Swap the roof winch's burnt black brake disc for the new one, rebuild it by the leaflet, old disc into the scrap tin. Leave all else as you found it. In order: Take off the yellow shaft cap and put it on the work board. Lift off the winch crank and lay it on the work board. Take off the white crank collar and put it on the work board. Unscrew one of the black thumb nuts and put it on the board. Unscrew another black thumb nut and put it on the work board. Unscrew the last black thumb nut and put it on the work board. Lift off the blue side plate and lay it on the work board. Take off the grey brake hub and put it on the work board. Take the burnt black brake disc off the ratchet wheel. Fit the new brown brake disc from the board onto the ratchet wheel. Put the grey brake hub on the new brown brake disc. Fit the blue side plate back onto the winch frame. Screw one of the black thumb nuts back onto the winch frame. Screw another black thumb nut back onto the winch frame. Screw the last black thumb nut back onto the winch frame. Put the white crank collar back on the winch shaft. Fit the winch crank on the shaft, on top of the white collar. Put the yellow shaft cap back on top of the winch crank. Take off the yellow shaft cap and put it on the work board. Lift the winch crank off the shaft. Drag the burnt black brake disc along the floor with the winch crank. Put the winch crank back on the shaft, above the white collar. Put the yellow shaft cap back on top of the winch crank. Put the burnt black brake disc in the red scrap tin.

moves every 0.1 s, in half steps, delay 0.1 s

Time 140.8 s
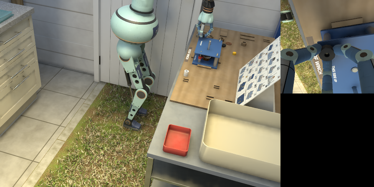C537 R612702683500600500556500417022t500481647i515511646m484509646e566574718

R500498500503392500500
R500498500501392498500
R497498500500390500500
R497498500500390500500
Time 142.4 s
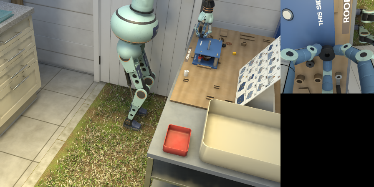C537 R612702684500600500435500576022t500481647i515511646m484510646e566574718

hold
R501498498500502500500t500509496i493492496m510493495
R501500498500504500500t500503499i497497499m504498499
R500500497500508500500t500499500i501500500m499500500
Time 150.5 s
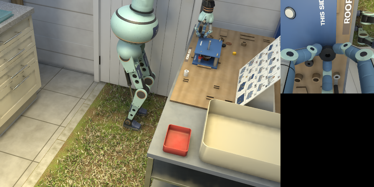C537 R612701683500600500434500575023t500481647i517510647m483510647e566574718

R499500502500518500500t500495500i505502500m496502500
R500500500500550500500t500493499i506503499m494503499
R500500500499586502500i504502500m496503500
R500500500499602502500t500498500
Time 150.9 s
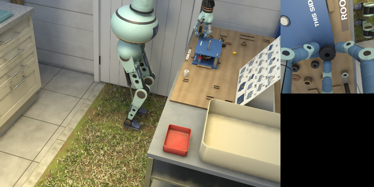C537 R612701684500600500449500586032t500476647i521512647m479512647e566574718

R500500500500604500500i500501500
R500500500500606500500
R500500500500606500500
R500500500500606500500
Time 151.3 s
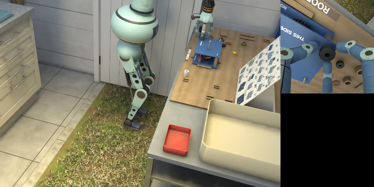C537 R612701684500600500525500597037t500473647i523513646m477514647e566574718

R500500500499606502500
R500500500499604502500
R500500500500604500500
R500500500500604500500
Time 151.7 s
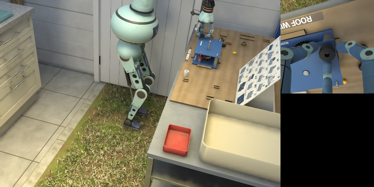C537 R612701684500600500587500550037t500474647i523513646m477514647e566574718

R500500500500604500500
R500500500500606500500
R500500500499606502500
R500500500499604502500
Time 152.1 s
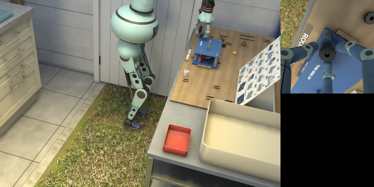C537 R612701684500600500593500464037t500474647i523513646m477514647e566574718

R500500500500606500500
R500500500498606499500
R500500500500604500500
R500500500500604500500
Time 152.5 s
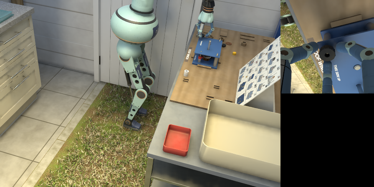C537 R612701684500600500549500413037t500474647i523513646m477514647e566574718

R500500500499606502500
R500500500499604502500
R500500500500604500500
R500500500498606499500
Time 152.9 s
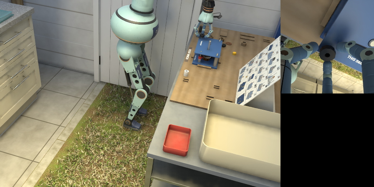C537 R612701684500600500473500404037t500474647i523513646m477514647e566574718

R500500500497606500500
R500500500499604502500
R500500500500596500500
R500500500500562500500
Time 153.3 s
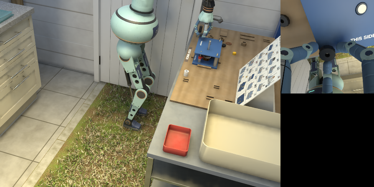C537 R612701684500600500408500460037t500474647i523513646m477514647e566574718

R500500500500522500500
hold
hold
Rt500506500i496498501m504497500
hold
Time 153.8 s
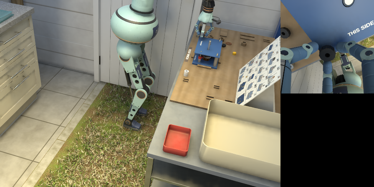C537 R612701684500600500403500477037t500474647i523513646m477514647e566574718

R500500500500498500500t500506500i496497500m505497500
R500500500500494500500t500506500i495497500m505497500
R500500500500484500500t500506500i495497500m505497500
R500500500500472500500t500501500i498498500m501499500
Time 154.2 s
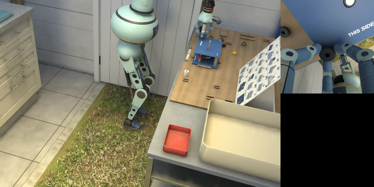C537 R612701684500600500403500475026t500480647i519511647m482511647e566574718

R500500500500442500500t500507497i493495496m508495496
R500500500500412500500t500512493i486491491m516492491
R500500500500398500500t500517491i481488488m521489488
R500498500501396498500
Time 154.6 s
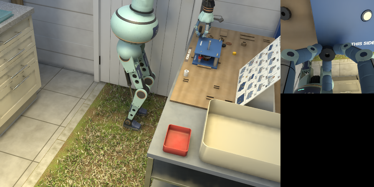C537 R612701684500600500428500431022t500482647i516511646m483510647e566574719

R500496500503394500500i483488490
R498496499500396500500m519489489
R500496500500396500500
R500496500501398498500
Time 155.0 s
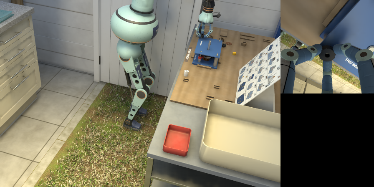C537 R612701684500600500498500400022t500482647i516510646m483510647e566574719

R498496499501396498500
R500496500500394500500
R500496500500398500500
R500496500502398501500
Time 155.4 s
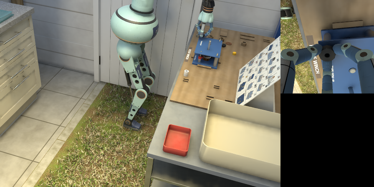C537 R612701684500600500569500428022t500482647i516510646m483510647e566574719

R500496500502396501500i483487489
R500494500501394498500
R500494500501398498500
R500494500500398500500
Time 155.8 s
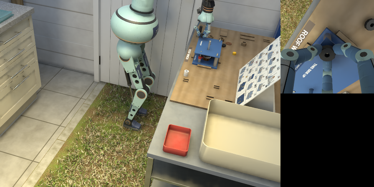C537 R612701684500600500600500497022t500482647i516510646m484510647e566574718

R500494500500396500500
R500494500500396500500
R500500500502396501500
R500500500502396501500
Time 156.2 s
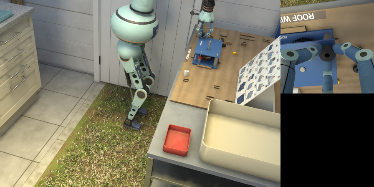C537 R612700684500600500579500561022t500482647i517510646m484510646e565573719

R500500500501396498500
R500498500501396498500
R500498500500396500500
R500500500500396500500
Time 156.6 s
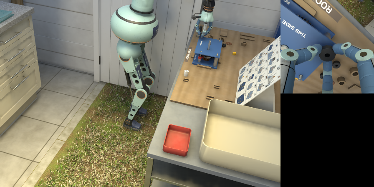C537 R612700683500600500504500600022t500482647i517510646m484510646e565573719

R500500500501396498500
R500500500501402498500m517488489
R500498500500438500500
hold
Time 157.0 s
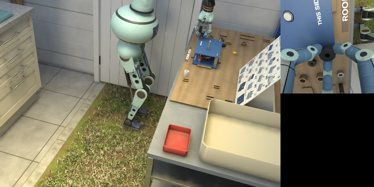C537 R612700683500600500437500577022t500482647i517510646m484510646e565573719

R500500500
hold
R500496500
R500478500500504500500
R500462503500514500500m516487490
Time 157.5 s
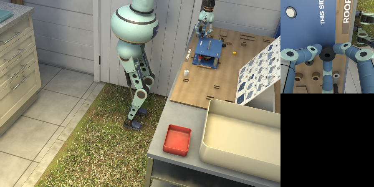C537 R612700684500600500434500575021t500482647i517510646m484510646e565573719

R502468517500544500500
R508484532500574500500
R511494541500592500500
R511500544499598502500
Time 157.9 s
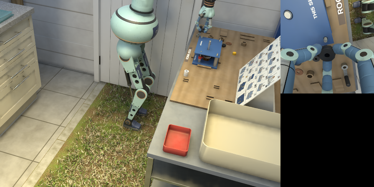C537 R613694687500600500461500592022t500481647i517509646m484509646e562570723

R510502546499600502500
R511504544500600500500
R509514540500602500500
R509526537500602500500i484487490
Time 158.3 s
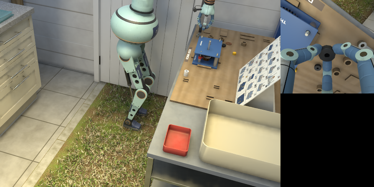C537 R615694697500600500533500595022t500481647i516509646m484509646e563569727

R508534532500602500500
R508534529500602500500
R506536525500600500500
R504540518498600499500
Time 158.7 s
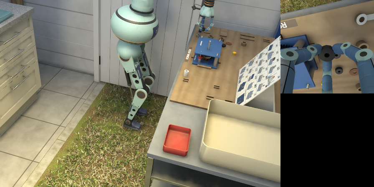C537 R617700703499600500584501554022t500481647i517509646m484509646e567571728

R501550511498598499500
R501556506501590498500
R500564503501562498500
R500564500500530500500
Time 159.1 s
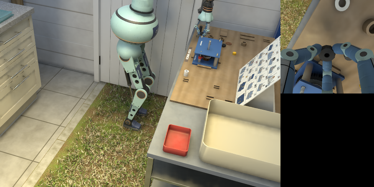C537 R618711707500600500597500475022t500481647i517509646m484509646e574576726

R500550500
R500530500
R500514500
hold
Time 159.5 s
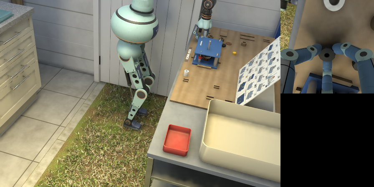C537 R618722707500600500593500462022t500481647i517509646m484509646e581583723

R500500500
hold
Rt500513494i487491493m512490493
R500500500500502500500t500504498i496497498m504496498
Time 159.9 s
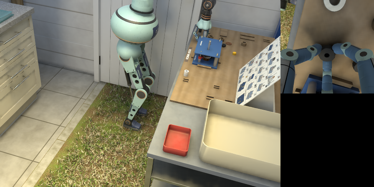C537 R618722707500600500593500463022t500481647i517509646m484509646e581583723

Rt500499500i501500500m499501500
Rt500497500i503502500m497502500
Rt500495500i504502500m496503500
Rt500492500i507504500m493504500
